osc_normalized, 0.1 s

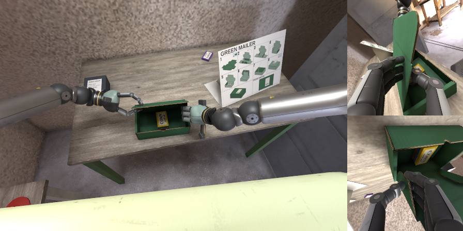R 508 -107 933, 62 38 -69, -24 93 29, 0, tips 0 -8 144, 23 7 147, 0 9 147, -23 9 147. L 530 100 974, -13 -95 -27, -77 27 -58, 3, tips 0 11 143, 23 -10 145, 0 -10 145, -23 -10 145. Base. Head -6 58. Camera 123 -6 1539, 52 -5 -85, -10 -100 0

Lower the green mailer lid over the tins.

[0.000, 0.000, 0.000, 0.000, 0.000, 0.000, 1.00, 0.000, -0.006, -0.004, 0.000, 0.007, -0.003, 0.000, 0.000, 0.000, 0.000, 0.000, 0.000, 0.000, 0.000, 0.000, 0.000, 0.000, 0.000, 1.00, 0.000, -0.006, 0.000, 0.000, 0.009, 0.001, 0.000, 0.010, 0.000, 0.000, 0.000, 0.000, 0.000, 0.000, 0.000, 0.000, 0.000]
